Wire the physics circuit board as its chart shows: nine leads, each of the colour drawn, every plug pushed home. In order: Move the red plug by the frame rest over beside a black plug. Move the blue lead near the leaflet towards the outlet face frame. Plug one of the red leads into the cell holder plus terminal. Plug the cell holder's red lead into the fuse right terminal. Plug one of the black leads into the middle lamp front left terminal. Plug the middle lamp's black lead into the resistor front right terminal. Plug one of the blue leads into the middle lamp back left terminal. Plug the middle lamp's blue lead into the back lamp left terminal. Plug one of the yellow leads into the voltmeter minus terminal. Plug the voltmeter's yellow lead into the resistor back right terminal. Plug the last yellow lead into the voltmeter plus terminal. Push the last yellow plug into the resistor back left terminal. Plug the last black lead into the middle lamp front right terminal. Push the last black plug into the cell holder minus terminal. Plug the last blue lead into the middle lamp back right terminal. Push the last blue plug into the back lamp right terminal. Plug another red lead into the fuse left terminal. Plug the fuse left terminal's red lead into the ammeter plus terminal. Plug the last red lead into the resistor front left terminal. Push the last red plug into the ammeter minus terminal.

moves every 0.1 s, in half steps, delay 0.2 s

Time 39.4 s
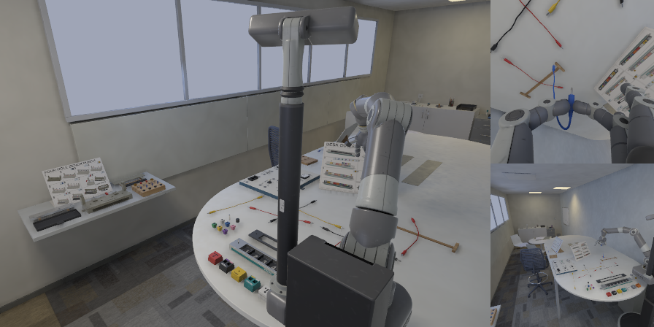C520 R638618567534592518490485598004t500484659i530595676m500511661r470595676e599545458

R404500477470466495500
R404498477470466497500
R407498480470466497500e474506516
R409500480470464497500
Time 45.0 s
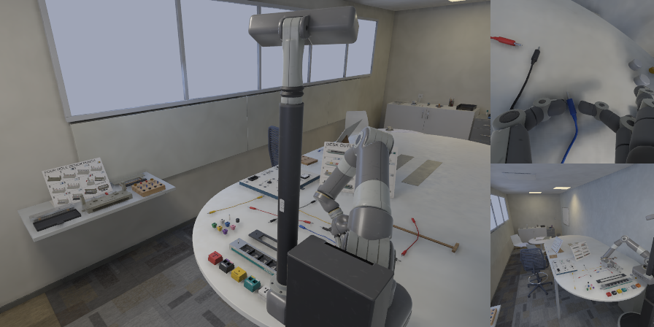C520 R611695500541567439433476429020t500477658i530615665m500520660r470611667e601572482

Ri500504497r500506496
Rr500504497
Ri500504497
R500496500i500502498
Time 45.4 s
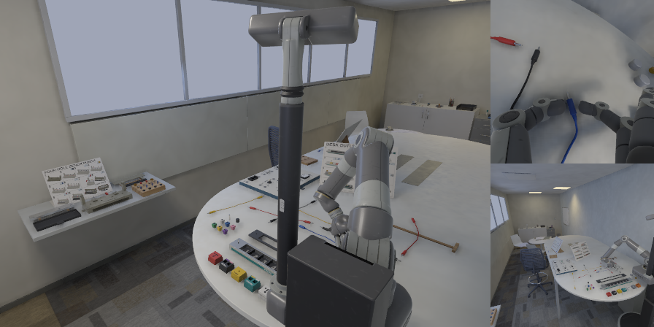C520 R611695500541567439433476429020t500477658i530622659m500520660r470624658e601572482

R500486500r500501499
R500474500
R500460500i500502498
R506458503i500503497
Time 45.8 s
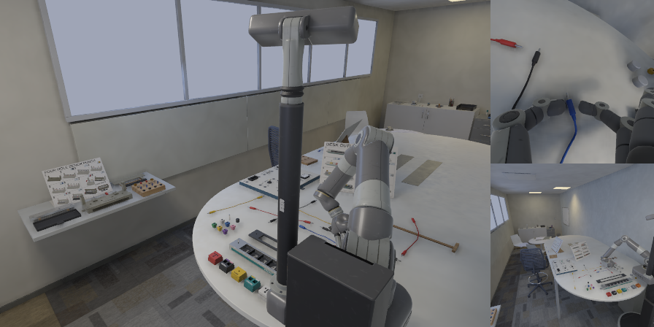C520 R611693500541567439433476429020t500477658i530623659m500520660r470623659e601571482

R523474514502500500500
R540490524508506497500e519498490
R550494529523516494500
R550494529537522491500
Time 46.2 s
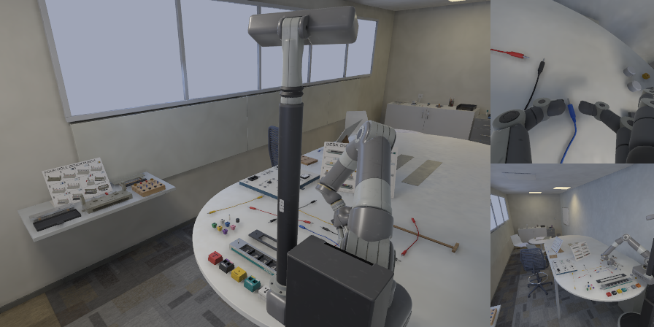C520 R614686502541569440433478429020t500477658i530622659m500521660r470623658e600566479

R546492524541528492500
R542492524543532492500
R540494524541534494500
R538494521541536496500
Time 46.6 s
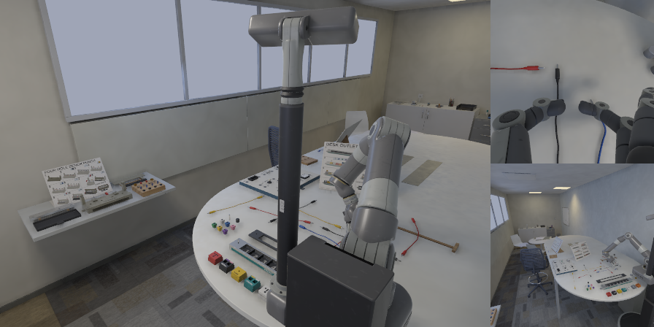C520 R625685509535581452420500441020t500477658i530622659m500521660r470623658e607562472

R536494519539538495500
R535496517536540497500
R534496519534542499500
R534494519532542499500
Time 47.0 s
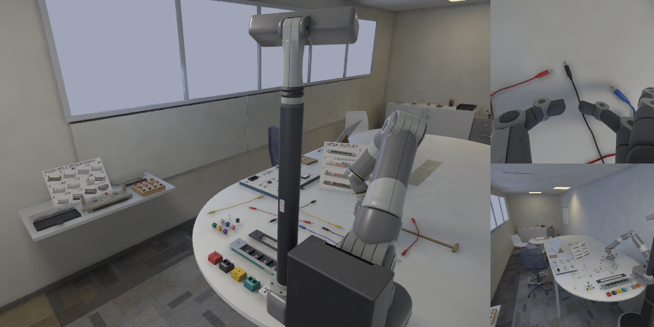C520 R633684514528591469407518469020t500477658i530622659m500521660r470623658e613556463

R532494519530544501500
R531496517528546502500
R533496517526548502500e522498476
R534496519524550502500e522500480
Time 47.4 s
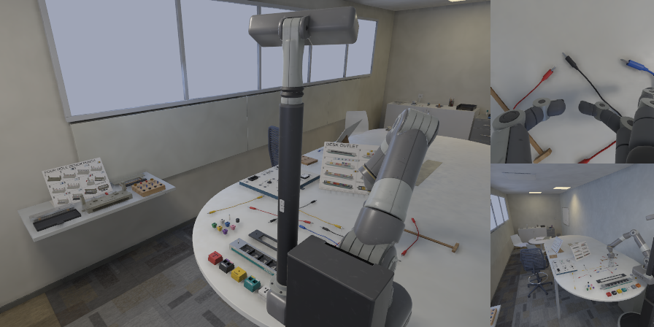C520 R640683519520596483403522508020t500477658i530622659m500521660r470623658e617553456

R532498519522550502500e517502487
R531498517518550502500
R531496517516552503500
R530496519516552503500
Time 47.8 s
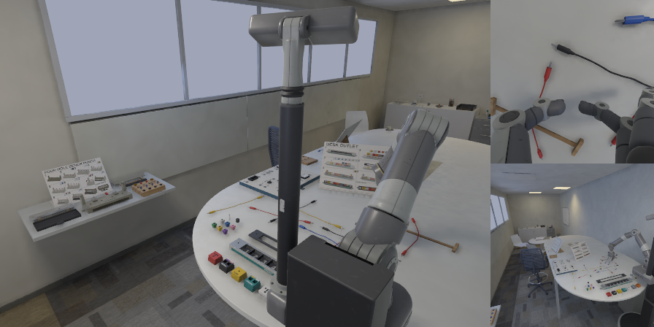C520 R648682523514599493414516549020t500477658i530622659m500521660r470623658e621553452

R531498517514552503500
R531498517514552503500
R530496519514552501500
R529496517512554501500
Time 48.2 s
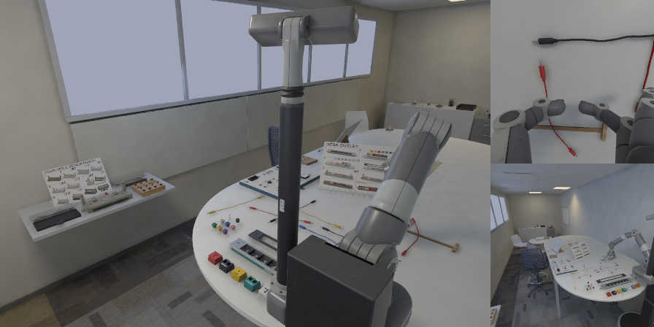C520 R654682527510599499441507581020t500477658i530622659m500521660r470623658e623554452

R528496519512554501500
R528498519512552501500
R528498519514552503500
R531498517514552503500
